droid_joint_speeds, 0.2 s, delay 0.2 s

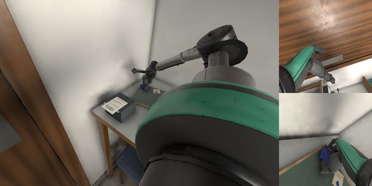R joints 7 109 -42 84 -103 29 -117, 371 -713 906, -1 -1 -100, 59 -81 0, 26, tips 16 19 106, 17 76 107, 6 44 70, -9 40 62, -21 39 56. L joints -31 13 30 137 122 -48 27, 346 220 1103, 21 -91 36, -98 -19 8, 96, tips 15 12 123, 21 -106 124, 4 -106 125, -13 -107 122, -28 -104 102. Torso joints 280. Base. Head -60 33. Camera 83 -77 1351, 37 -73 -58, -86 -50 8

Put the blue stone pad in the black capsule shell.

[0.11, 0.19, -0.03, 0.07, 0.29, 0.07, -0.21, 0.89, 0.000, 0.000, 0.000, 0.000, 0.000, 0.000, 0.000, 0.000, -0.007, -0.002, -0.001, -0.008, -0.003, 0.000, -0.005, 0.00, 0.01, -0.01, 0.00, -0.01, 0.01, 0.00, 0.00, 0.000, 0.000, 0.000, 0.000, 0.000, 0.000, 0.000, 0.000, 0.000, 0.000, 0.000, 0.000, 0.000, 0.000, 0.000, 0.000, 0.000, 0.000, 0.00, 0.00, 0.00]
